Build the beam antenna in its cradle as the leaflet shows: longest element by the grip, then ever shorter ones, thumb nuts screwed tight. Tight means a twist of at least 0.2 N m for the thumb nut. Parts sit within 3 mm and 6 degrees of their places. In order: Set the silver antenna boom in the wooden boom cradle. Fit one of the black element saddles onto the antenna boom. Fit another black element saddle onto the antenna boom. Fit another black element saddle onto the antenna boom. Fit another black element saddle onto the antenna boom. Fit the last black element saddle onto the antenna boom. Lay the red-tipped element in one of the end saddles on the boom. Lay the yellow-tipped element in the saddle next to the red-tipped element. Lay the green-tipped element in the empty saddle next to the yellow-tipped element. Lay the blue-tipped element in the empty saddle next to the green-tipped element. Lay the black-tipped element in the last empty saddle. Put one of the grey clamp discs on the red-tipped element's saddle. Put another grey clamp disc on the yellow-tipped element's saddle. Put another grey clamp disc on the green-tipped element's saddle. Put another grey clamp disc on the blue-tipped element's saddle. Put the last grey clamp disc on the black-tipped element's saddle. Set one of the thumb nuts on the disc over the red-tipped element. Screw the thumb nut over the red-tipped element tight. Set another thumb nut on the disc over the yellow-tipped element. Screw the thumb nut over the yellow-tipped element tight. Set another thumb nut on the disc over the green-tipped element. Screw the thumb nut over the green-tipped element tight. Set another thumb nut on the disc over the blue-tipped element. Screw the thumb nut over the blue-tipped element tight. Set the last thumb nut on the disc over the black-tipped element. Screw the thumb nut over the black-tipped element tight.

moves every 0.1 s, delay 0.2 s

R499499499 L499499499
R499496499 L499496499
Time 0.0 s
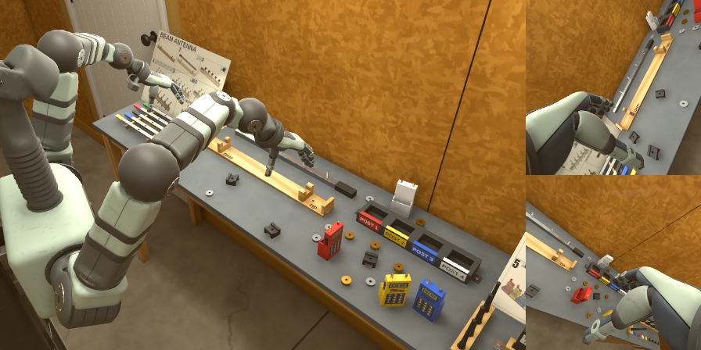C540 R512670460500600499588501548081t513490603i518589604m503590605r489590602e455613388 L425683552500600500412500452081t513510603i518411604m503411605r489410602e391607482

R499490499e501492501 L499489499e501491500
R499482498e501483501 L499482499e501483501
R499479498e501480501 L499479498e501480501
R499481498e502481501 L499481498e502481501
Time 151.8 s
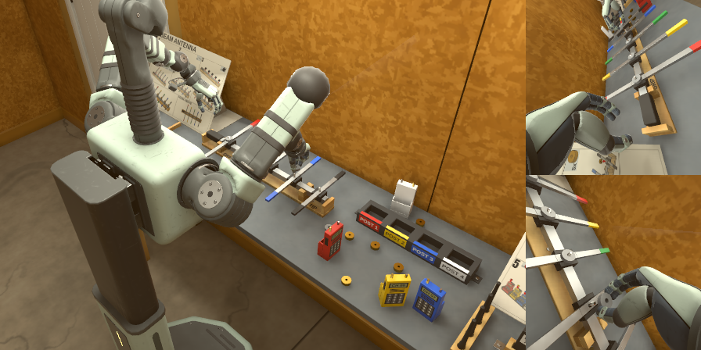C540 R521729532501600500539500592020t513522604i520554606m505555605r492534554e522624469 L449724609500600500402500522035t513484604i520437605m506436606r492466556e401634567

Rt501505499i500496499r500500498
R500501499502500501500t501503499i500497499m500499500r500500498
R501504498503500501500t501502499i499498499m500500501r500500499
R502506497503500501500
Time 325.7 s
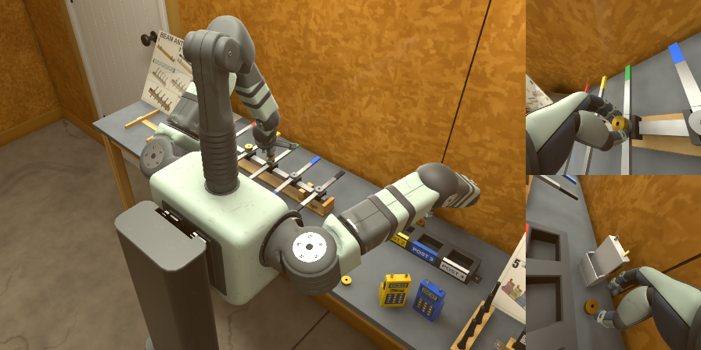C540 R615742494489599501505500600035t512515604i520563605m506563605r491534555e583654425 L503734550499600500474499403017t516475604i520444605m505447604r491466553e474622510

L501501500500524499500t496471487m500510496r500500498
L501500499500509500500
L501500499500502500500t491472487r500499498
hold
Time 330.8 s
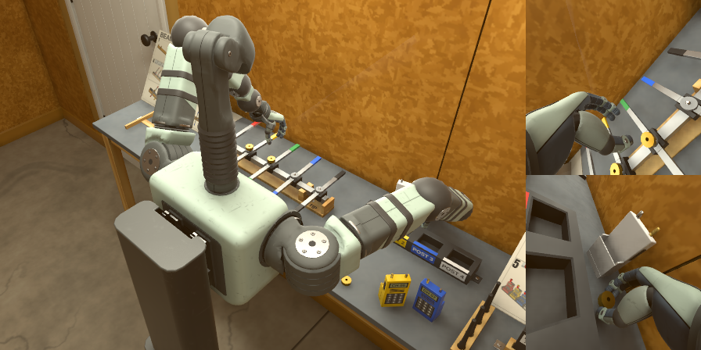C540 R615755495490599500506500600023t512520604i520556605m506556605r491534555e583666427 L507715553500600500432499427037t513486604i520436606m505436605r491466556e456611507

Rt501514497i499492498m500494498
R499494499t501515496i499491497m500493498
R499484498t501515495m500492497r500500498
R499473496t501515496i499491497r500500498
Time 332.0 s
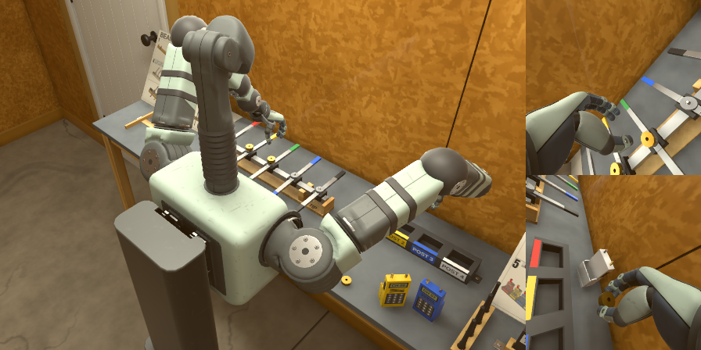C540 R614723485490600500497499600020t512522604i520555605m506555605r491535548e582637416 L507715553500600499432499427037t513486604i520436606m505436605r491466556e456611507

R486497462500467500500t501508498i500496499m499497499
R488500467499472500500t501507499
R490501476499479500500
R493500485500487500500
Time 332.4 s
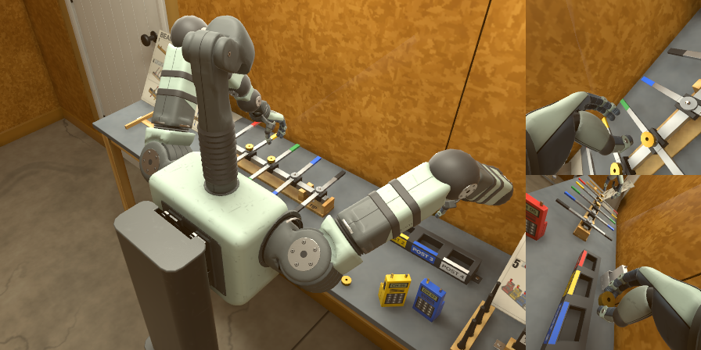C540 R609720469492600496454500589020t512522604i520555605m505555605r491536547e583636410 L507715553500600500432499427037t513486604i520436606m505436605r491466556e456611507

R496500494t501506498i499497499r500500501
Rm500498499
Rt501505499
Rt501507499i499496499m500497499r500499501
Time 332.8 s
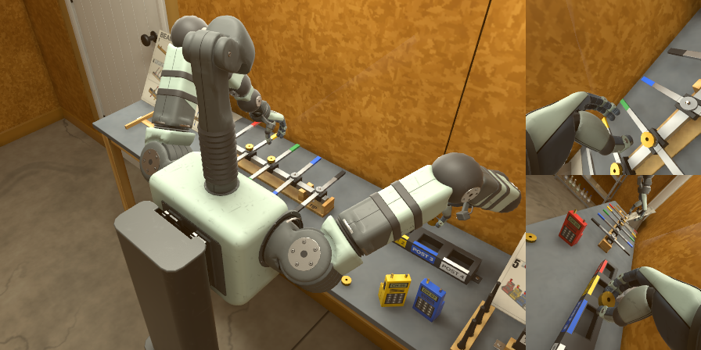C540 R607720464492600494440500580020t513522604i520555605m505555605r491536548e584637410 L507715553500600500432499427037t513486604i520436606m505436605r491466556e456611507

Rt501512497i499494498m500495498 B500502500
Rt501513497r500500499 B500508500
Rm500494498 B500516500
Rt501511497i499494499 B500525500
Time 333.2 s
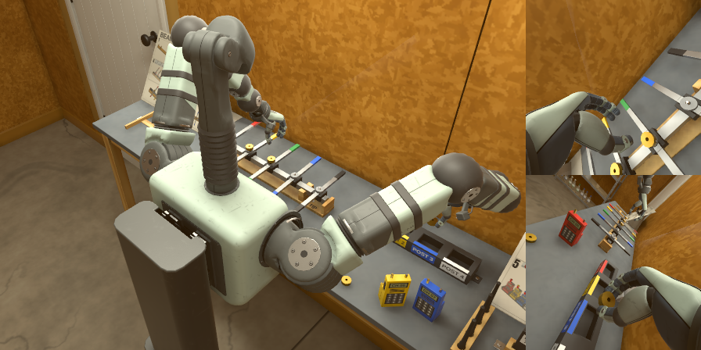C540 R607720464492600494441500580020t513522604i520554605m505555605r491535549e583637411 L507715553499600500432499427037t513486604i520436606m505436605r491466556e455611508

B500533500
Rt500511497m500495498 B500541500
Rt500510498 L497500501 B501547501
Rt500509498i499495499m500496499 B501552501
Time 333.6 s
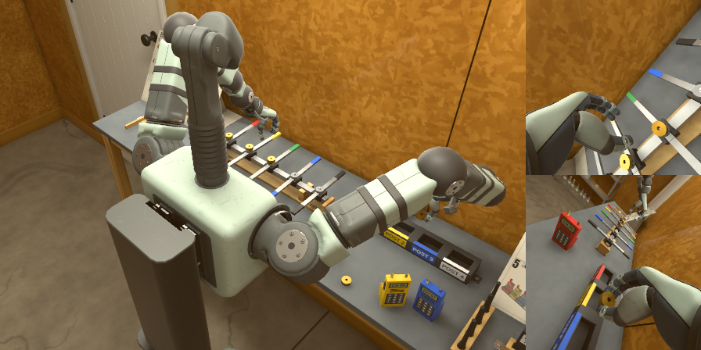C540 R598720472492600494441500580019t513522604i520554606m505555605r491536547e572636421 L498715561499600500432499427037t513486604i520436606m505436605r491466556e445611518

Rt500508498 B500556500
Rt500508498i500496499m500497499 B500560500
Rt501506499i500497499 B501564500
R497498500m500498499r500500501 B501565501
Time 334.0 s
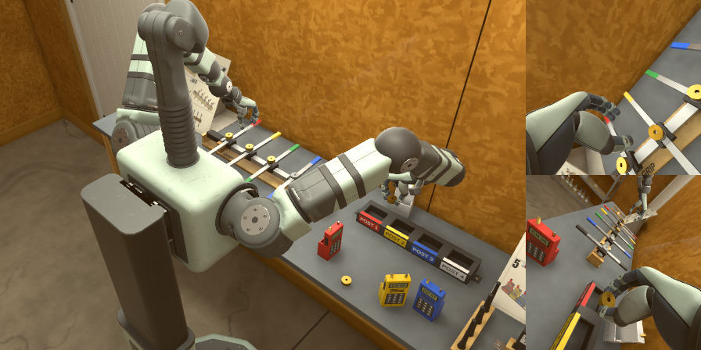C540 R578720491492600494441500580020t512522604i520554606m505555605r491536547e555637438 L478715580499600500432499426037t513486604i520436606m505436605r491466556e427611535

Rt501505499r500500502 B500565501
Rr500499502 B500564500
Rr500499502 B500562500
Rt500506498m500497499 B500559500
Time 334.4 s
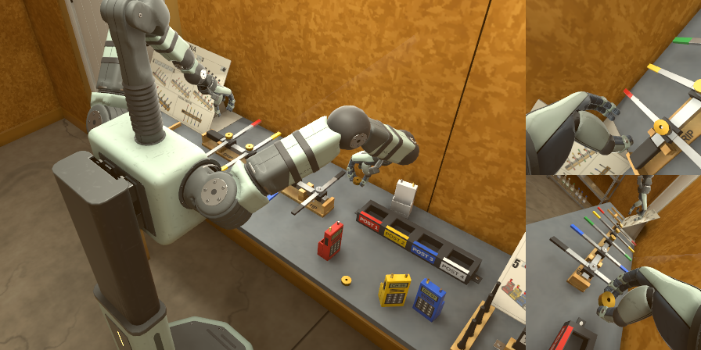C540 R559720510492600494440500580020t512522604i520554606m505555605r491536549e534637458 L458715599500600499432499426037t513486604i520436606m505436605r491466556e406611555

B501555500
Rt500507498 B501550501
Rt501510498i499495499m500496499r500501499 B500543501
Rt501512497i499494498m500494498r500501498 B500536500
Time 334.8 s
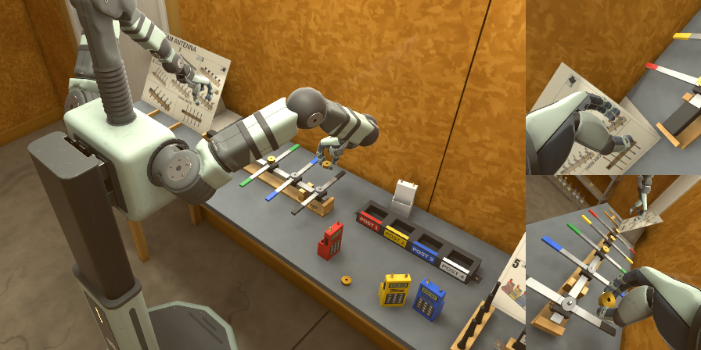C540 R540720527492600494440500580020t512522604i520554606m505555605r491535550e516637475 L439715616500600500432499426037t513486604i520436606m505436605r491466556e388611572

B500530500
Rr500501498 B500521500
Rt501511498 B500513500
hold
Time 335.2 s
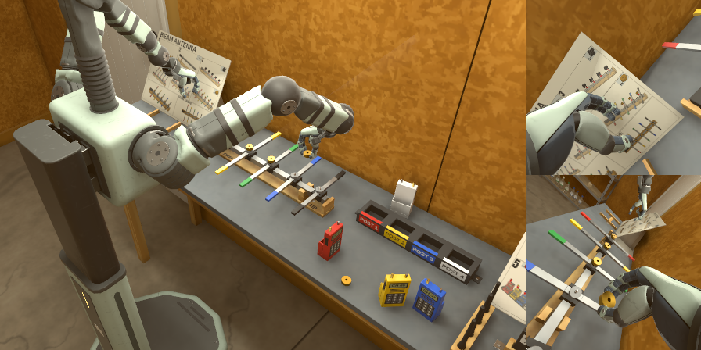C540 R528720539492600494440500580019t512522604i520554605m505555605r491536548e506637484 L427715627500600499432499426037t513486604i520436606m505436605r491466556e378611581

hold
Rt501510497i499495499m500495498
Rt501509498i499496499m500496499
Rt501508498i499497499
